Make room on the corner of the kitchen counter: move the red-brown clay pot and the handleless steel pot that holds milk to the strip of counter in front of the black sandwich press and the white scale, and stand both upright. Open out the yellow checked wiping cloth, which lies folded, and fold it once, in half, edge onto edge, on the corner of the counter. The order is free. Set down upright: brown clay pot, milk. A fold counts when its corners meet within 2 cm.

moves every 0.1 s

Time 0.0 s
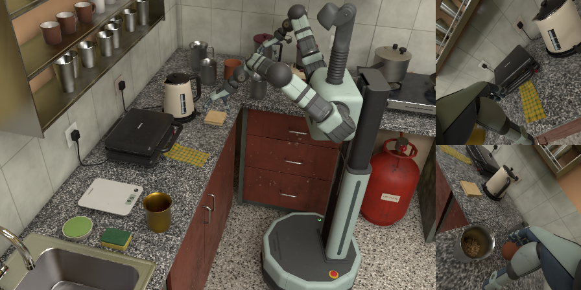C537 R573750781500600500400500499081t513490603i518589604m503590605r489590602e597673731 L504744638500600501600500500081t513510603i518411604m503411605r489410602e559675582

R501499499 L501499499
Rt500499500i500502500
Rt500493497i500508496m500505498r500502499
Rt499486492i500515491m500512493r500508496
Rt500482488i500518488m500514491r500515490
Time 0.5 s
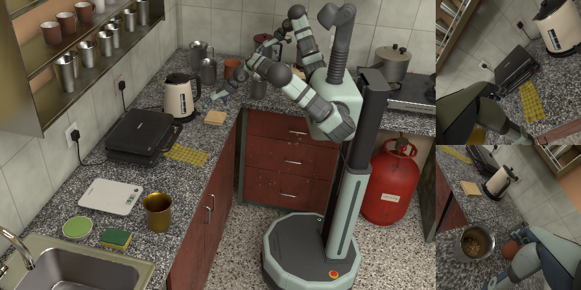C537 R573750781500600500400500499081t512480599i518597600m503597601r489595600e597673731 L504744638500600501600500500081t513510603i518411604m503411605r489410602e559675582

Rt500486489i500516488m500513490r500516489
Ri500507493m500511492r500510492
Rt500497496i500506493m500507494r500507494
hold
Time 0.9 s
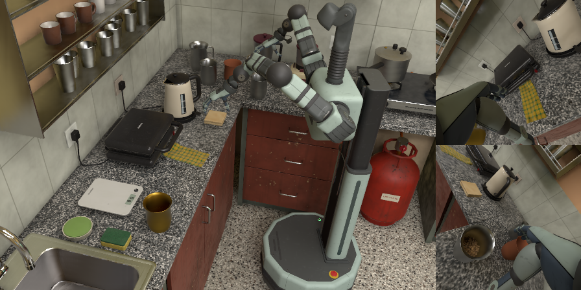C537 R573750781500600500400500499081t512469589i518609591m503610591r489609589e597673731 L504744638500600501600500500081t513510603i518411604m503411605r489410602e559675582

Rt501500500i500501499m500499501r500501500
R500500499500502502500t500503504i500496503m500495504r500496503 L501500493500500501500
R498500501499505504500t500503503i500497502m500499501 L501502484500499502500
R494501502498511507500t500514509i500491505m500496502 L501504470500497504500
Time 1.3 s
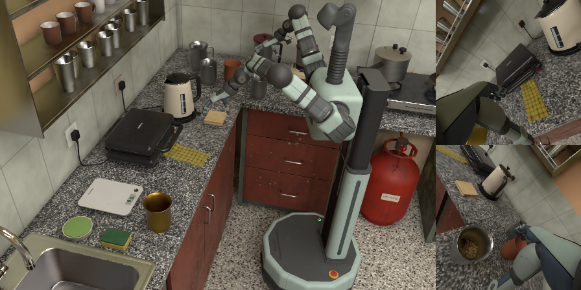C537 R571750782496600499400496505081t513472592i517606593m503608593r489606591e598673731 L504745633498600500600502501081t513510603i518411604m503411605r489410602e559674579

R490503504498517510500t500501501i500498501m500498501 L500506454499496506500
R489504504497520512500t500504502i500497502m500497501 L499508443498496508500
R489504505497522514500t500515507i500491505m500494503 L499509438499495508500
R490505505497522514500t500498499i500501500m500501500e499502501 L500509438499495508500e503504457
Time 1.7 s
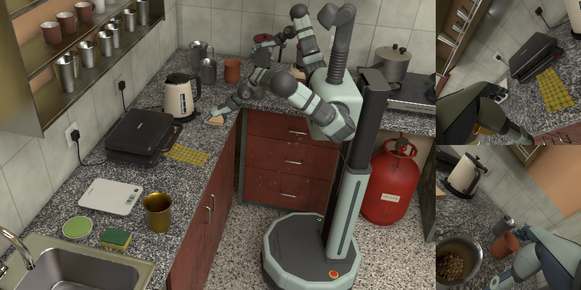C537 R566752784476597499409478535081t513483599i517599597m503603596r489606591e600672731 L503748609486599498599514508081t513510603i518411604m503411605r489410602e560673562

R490505504497521514500t500506503i500497502m500498502e489505501 L500509439498495509500e504507458
R490505505496522514500t500490494i500506496m500503499e484507500 L499510440498494509500e507508460
R491505505496522514500e488505499 L499510439498494508500e510510459
R491504503497522514500e489503498 L499509439498495508500e512513456
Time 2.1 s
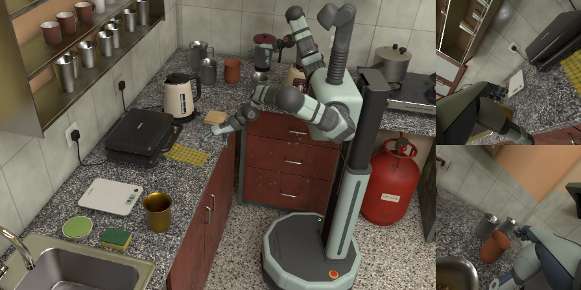C537 R560754787457590504432464564081t513475595i517604594m503605595r489606591e595675731 L501752583474596494595527515081t513510603i518411604m503411605r489410602e563677543

R492503503497522514500i500502499e486503497 L500508439498495509500
R492503503497522514500e489502497 L501509438498494509500
R491504503497522514500 L502509438498494509500
R491504503497522514500 L505507440498494509500
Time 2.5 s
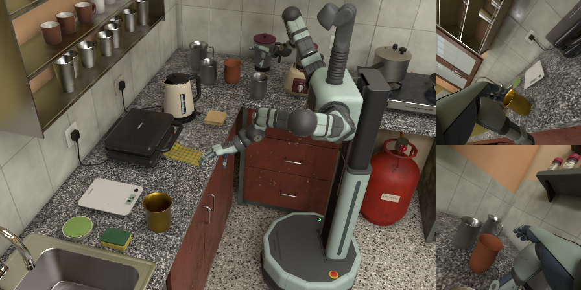C537 R555756789442580517465457584081t513474594i518605594m503606595r489606591e591675730 L501756555462592488589540522081t513510603i518411604m503411605r489410602e571685523

R491503503497522514500 L509506440498493508500
R492503502497522513500 L513504442497491508500
R492503502497520512500e492495491 L515503446497491507500e545538463
R492503503497518512500e494497494 L516501452497491507500
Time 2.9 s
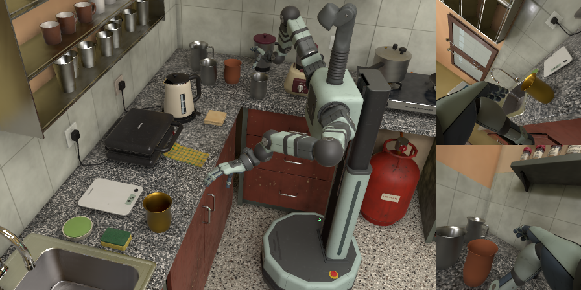C537 R551758791435569532501459591081t513474594i518605594m503606595r489606591e588674727 L505758530454586479580551532081t513510603i518411604m503411605r489410602e590699504

R493502502497517510500e501500500 L517500457497492506500
R495502502498516509500e508503508 L517499464497493505500
R495502503498515509500e511511515 L518499467497493505500e552569493
R494503504498516510500e509519520 L522498465497491505500e552563502
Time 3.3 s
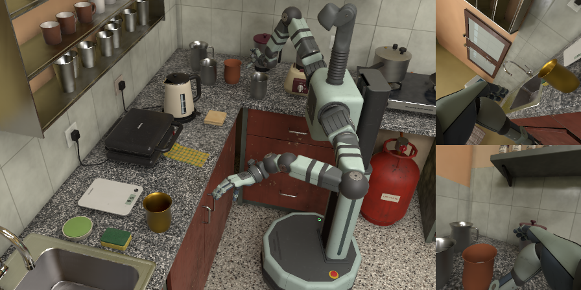C537 R547759792434560544528465589081t513474594i518605594m503606595r489606591e591675730 L512758514450582471572558539081t513510603i518411604m503411605r489410602e613725496

R493503505498517510500e501525520 L526497461496489505500
R491503505497519511500e494532519 L529496458495488506500
R490503506497522513500e485535514 L533495454495487506500
R490502506497523514500e471528500 L536493452495486506500
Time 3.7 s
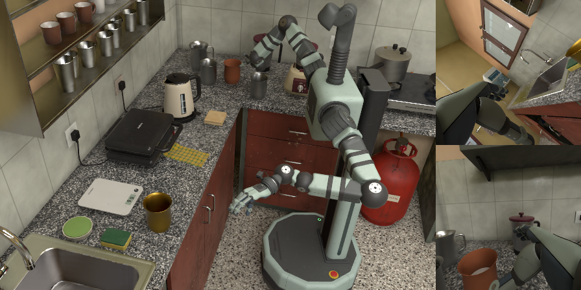C537 R543761795439551561558477578081t513474594i518605594m503606595r489606591e588688737 L526756494450575456558566547081t513510603i518411604m503410605r489410602e632739500

R489503506497523514500e459519486 L537493450494485507500
R486503504497522514500e457514479 L536493451494486507500
R485504504497521513500e460514476 L535494454495487506500
R488504504497518511500e468512478 L529495463496489505500
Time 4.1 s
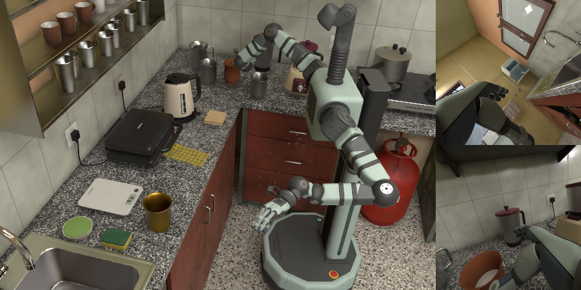C537 R537763797452544576583494556081t513474594i518605594m503606595r489606591e571695730 L541754474454567441542574552081t513510603i518411604m503410605r489410602e644743505

R492503503498513508500e477509482 L521496474497492504500
R496501501499506505500e487505489 L511497486498496502500
R499500501 L505498495499498501500
hold
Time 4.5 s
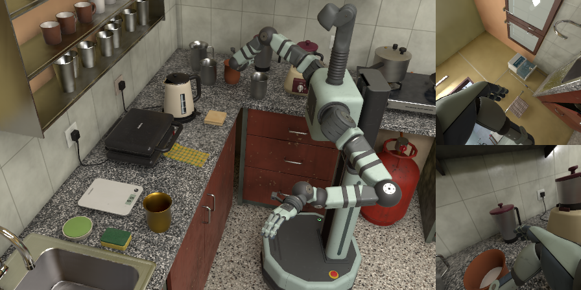C537 R535763798456542579587500549081t513474594i518605594m503606595r489606591e565698725 L545753468456564437537577553081t513510603i518411604m503410605r489410602e647744507

hold
hold
R501500500500501500500
R501501500
R500505502500500500500
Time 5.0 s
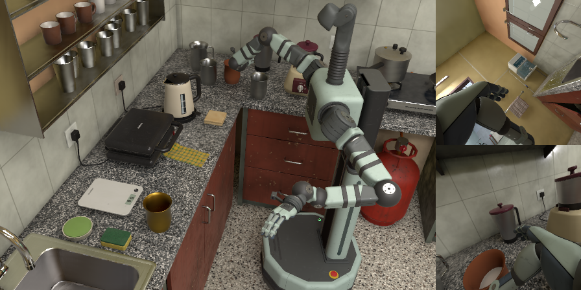C537 R535764798456542580588500548081t513474594i518605594m503606595r489606591e565698725 L545753468456564437537577552081t513510603i518411604m503410605r489410602e646744507

R498511505
R496520509 L501499500
R495527512
R494531514
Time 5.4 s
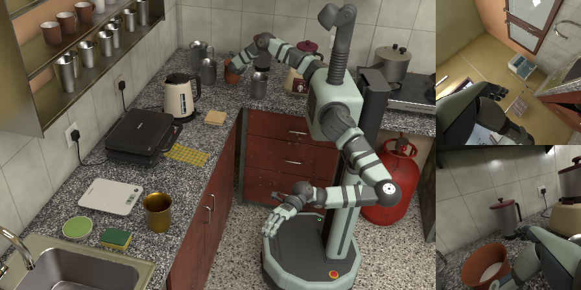C537 R533772801456542579588500548081t513474594i518605594m503606595r489606591e562706725 L545753468456564437537577552081t513510603i518411604m503410605r489410602e646744507

R493531514
R493527514
R494522515500500500500
R494517514
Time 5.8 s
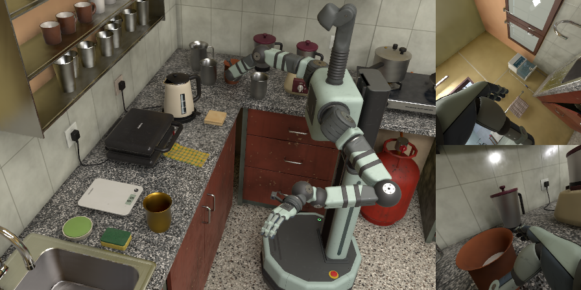C537 R530784808456542579588500548081t513474594i518605594m503606595r489606591e559722723 L545753468456564437537577552081t513510603i518411604m503410605r489410602e646744507

R494511511
R496506508
R498503505
R500501502
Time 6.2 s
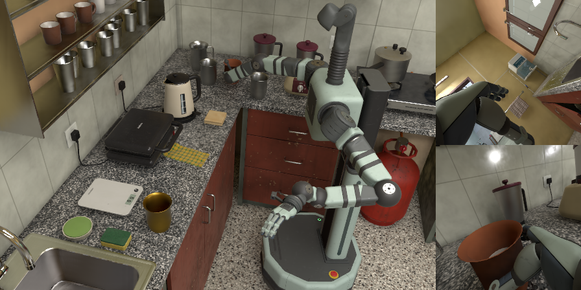C537 R528788812456543579588500548081t513474594i518605594m503606595r489606591e559731722 L545753468456564437537577552081t513510603i518411604m503410605r489410602e647744507

hold
hold
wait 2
R502499500
hold
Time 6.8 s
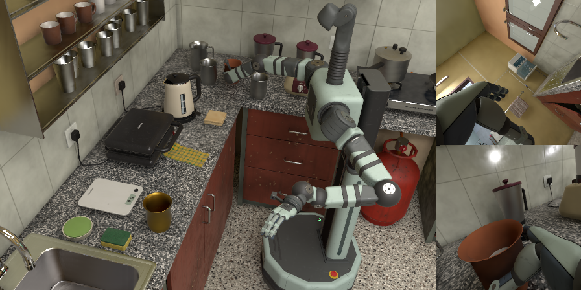C537 R528788812456543579588500548081t513474594i518605594m503606595r489606591e559731722 L545753468456564437537577552081t513510603i518411604m503410605r489410602e646744507

hold
R502499500r500501500
Rt500503502i500497503m500496503r500498502
Rt500506504i500494505m500493505r500494505
Rt500509506i500490507m500490507r500490507
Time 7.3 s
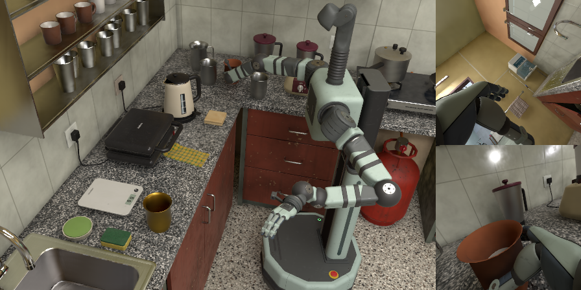C537 R528788812456543579588500548081t513476595i517603596m503602597r489604593e559730722 L545753468456564437537577552081t513510603i518411604m503410605r489410602e646744507

Rt500509506i500489507m500489507r500489507
Rt500507504i500489506m500489505r500489506
R501499500t500505502i500489504m500489503r500489504
Rt500498499i500489502m500489501r500489502
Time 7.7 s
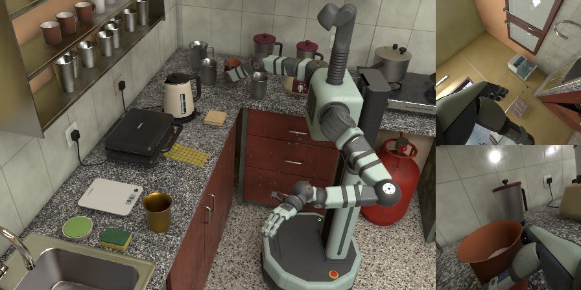C537 R528788812456542579588500548081t513485601i517590604m503589605r489590601e559730722 L545753468456564437537577552081t513510603i518411604m503410605r489410602e646744507

Rt500491494i500501500m500490501r500490501
Rt500493496i500497501m500499500r500492500
Rt500518505i500487503m500496501
Rt501536508i500475502m500492500r500495500
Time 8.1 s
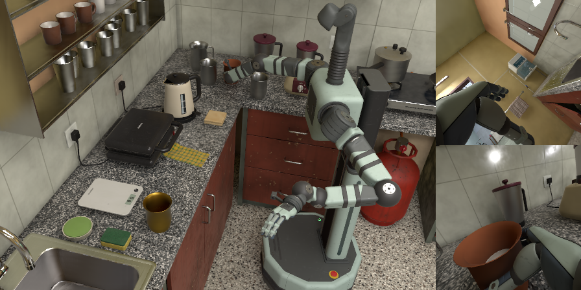C537 R528788812456542579588500548081t512480598i517583606m503583605r489581602e559730722 L545753468456564437537577552081t513510603i518411604m503410605r489410602e646744507

Rt502546506i500473500m500487500r500492501
Rt502542505i499472500m500486500r500490501
hold
Rt500539502m500485499r501490501
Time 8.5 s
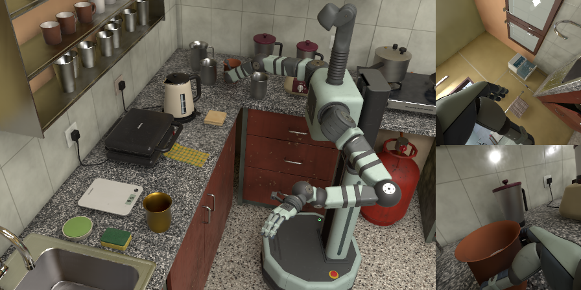C537 R528788812456542579588500548081t516486602i517583605m503582605r489581602e559730722 L545753468456564437537577552081t513510603i518411604m503410605r489410602e646744507

Rt497539502i500471500
hold
R501496500t494538501
R502490499500500501500
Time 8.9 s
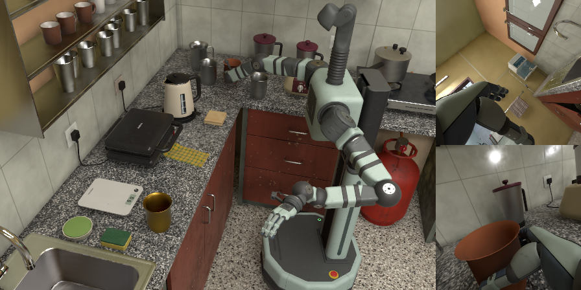C537 R528788812456543579588500548081t515487602i517583605m503582605r489581602e559730722 L545753468456564437537577552081t513510603i518411604m503410605r489410602e646744507

R503480498501500501500
R503470497502500502500
R502469496502500502500t497537502m501485500
R502476496502500501500
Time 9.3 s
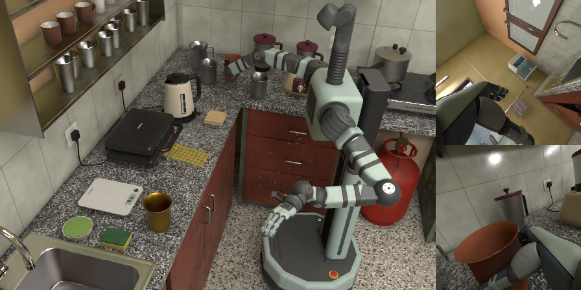C537 R528778811455540580588501548081t513487602i517583605m503583605r489582602e559719724 L545752469456564437537577552081t513510603i518411604m503410605r489410602e647744507

R502487498
Rt497536502
hold
R501498499
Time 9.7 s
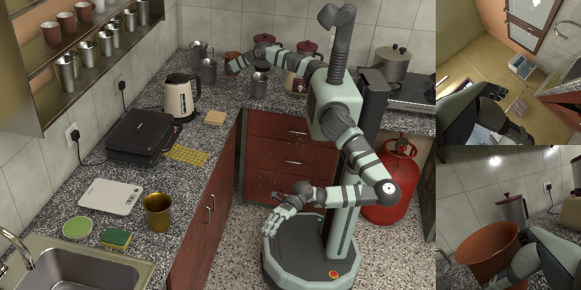C537 R528775811456539580588500548081t511487602i517583605m503583605r489582602e560716724 L545753469456564437537577552081t513510603i518411604m503410605r489410602e647744507

hold
Rt498534502
hold
R501497499
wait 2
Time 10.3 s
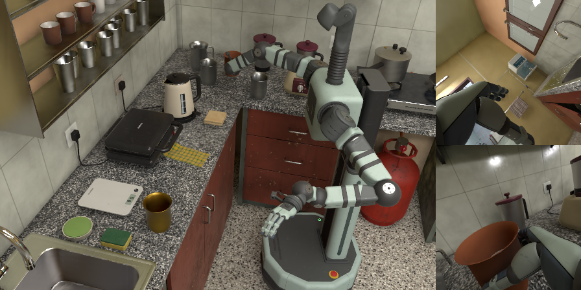C537 R528774811456539580588500548081t511487602i517583605m503583605r489582602e560716724 L545753469456564437537577552081t513510603i518411604m503410605r489410602e647744507

R501498498t499533502i500470500
R500496494500498500500
R499494489500494500500
R499491481501489501500
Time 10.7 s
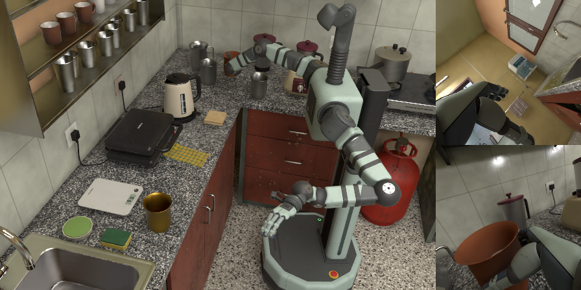C537 R527773807451539578584500554081t511487602i517583605m503583606r489582602e561712725 L545753469456564437537577552081t513510603i518411604m503410605r489410602e647744507

R497489474501485501500
R495489470500483500500
R494490468500482500500
R493492467500481500500t500532503m501484500r500489501
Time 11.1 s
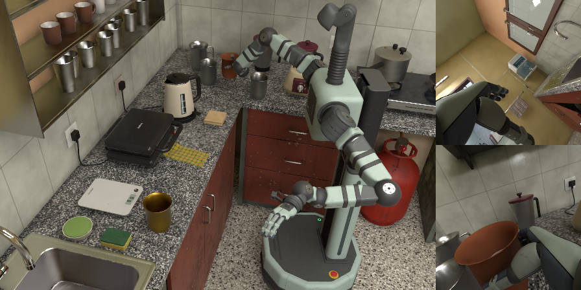C537 R525769794432539563568500573081t511487602i517583605m503583606r489582602e565699726 L545753469456564437537577552081t513510603i518411604m503410605r489410602e647744507

R492494468500481500500
R492496467500482500500
R491497465500482500500
R490498463500482500500e498487490
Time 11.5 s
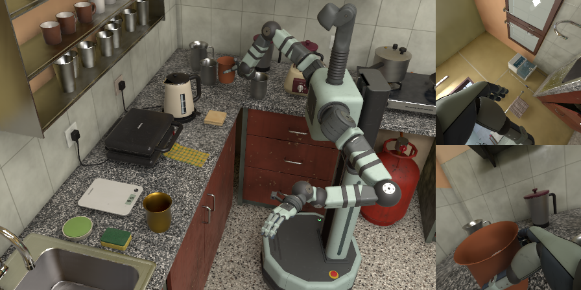C537 R520768779418539542545500589081t512486602i517582606m503582606r489581603e568691724 L545753469456564437537577552081t513510603i518411604m503410605r489410602e646744507

R489498460500481500500
R489499456500481501500
R489500455500482501500
R488501452500482500500
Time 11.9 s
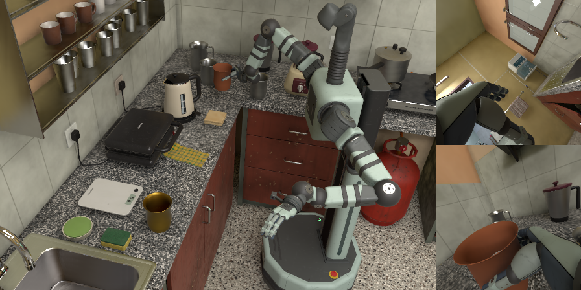C537 R514768759410539518519500598081t512486602i517582606m503582606r489581603e566686719 L545753468456564437537577552081t513510603i518411604m503410605r489410602e646744507

R488501451500483500500e488496480
R488502449500484500500e487499480
R488501447500485500500e488500482
R489501448500486500500e490502486
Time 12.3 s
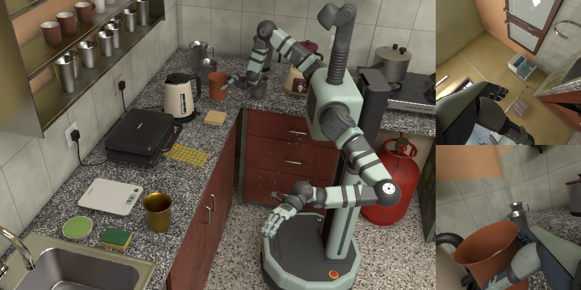C537 R508770735408539496496500600081t512486602i517582606m503582606r489581603e561685711 L545753468456564437537577552081t513510603i518411604m503410605r489410602e646744507

R489501447500486501500e491502488
R489501447500486501500e492505491
R488500446500486500500t501533503m501486500e493506493
R489501445500486500500e492507491
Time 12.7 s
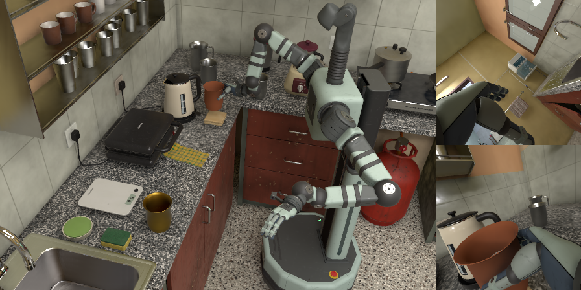C537 R503771712411539477475500597081t512486602i517582606m503582606r489581603e558687708 L545753468456564437537577553081t513510603i518411604m503410605r489410602e646744507

R489501445500486500500e490507486
R489501445500487500500e488506480
R488500446500487501500e488503474
R489500445499487501500e489501469
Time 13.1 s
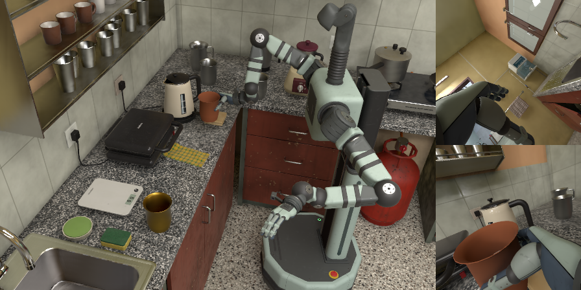C537 R497772687417539460456499590081t513486602i517582606m503582606r489580603e553690700 L545753468456564437537577552081t513510603i518411604m503410605r489410602e646744507

R489500445499488500500e490500466
R489501446500489500500
R489500446500489500500
R489500446500489500500
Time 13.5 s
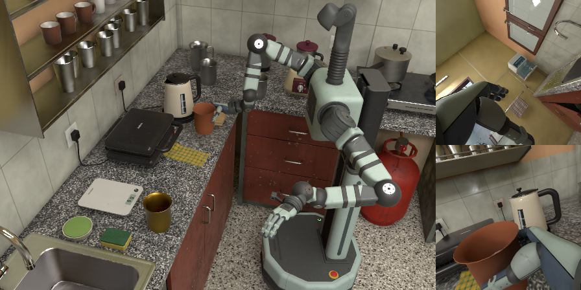C537 R492772662425539446442500581081t513486602i517582606m503582606r489580603e549691687 L545753468456564437537577553081t513510603i518411604m503410605r489410602e646744507

R489500447500490500500e497502462
R488500445500491500500e498504463
R488500445499491500500t499534503r501491501e500504465
R488500447499492501500e501506468
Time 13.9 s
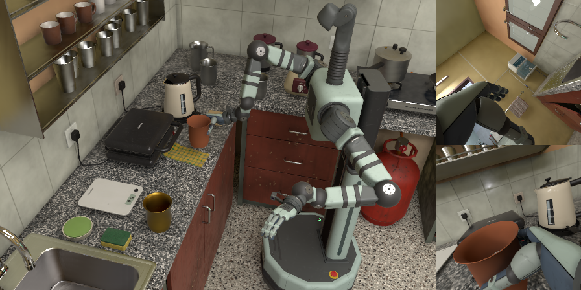C537 R486773638433539437431500572081t513486602i517582606m503582606r489580603e548692671 L545753468456564437537577553081t513510603i518411604m503410605r489410602e646744507

R488500447500493501500e501509469
R488500447500493500500
R488499447500493500500e499513482
R489500446500493500500e496519491
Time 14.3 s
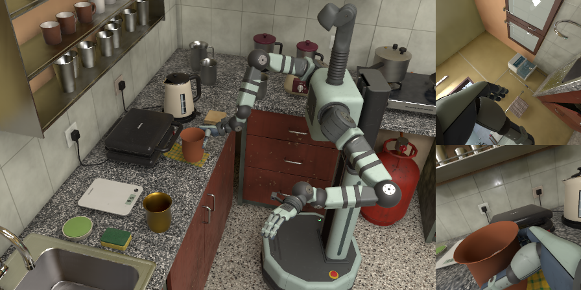C537 R480774613440539430424499565081t513486602i517582606m503582606r489581603e548697660 L545753468456564437537577553081t513510603i518411604m503410605r489410602e647744507

R488500447500494500500e495524491
R487500447499494500500e497526488
R488500447499494500500e497531488
R488501447500493500500e498535486
